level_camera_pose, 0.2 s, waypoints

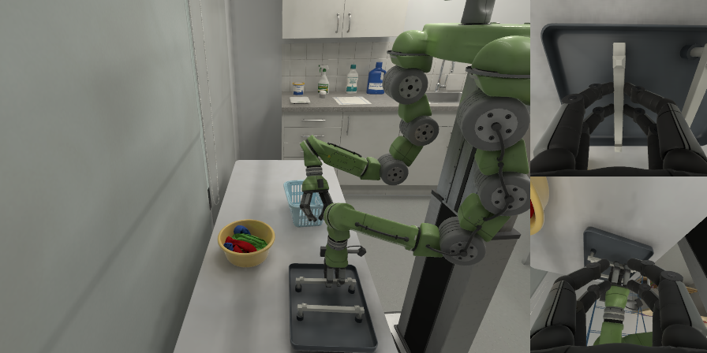R 175 636 920, 5 86 -52, 96 11 27, 24, tips 19 -20 146, 18 20 146, -18 20 147, -18 -20 146. L 207 770 751, -1 100 0, -7 0 -100, 7, tips 19 11 146, 18 -11 145, -18 -11 146, -18 12 145. Base. Camera 821, -1 45 89, 100 2 0
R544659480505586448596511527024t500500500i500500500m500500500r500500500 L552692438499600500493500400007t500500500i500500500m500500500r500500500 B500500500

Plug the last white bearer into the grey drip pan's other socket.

R544659480505585448596511527024t500499500i500501500m500500499 L552693437499600500494500400000t500466477i500547461m500548460r500453462
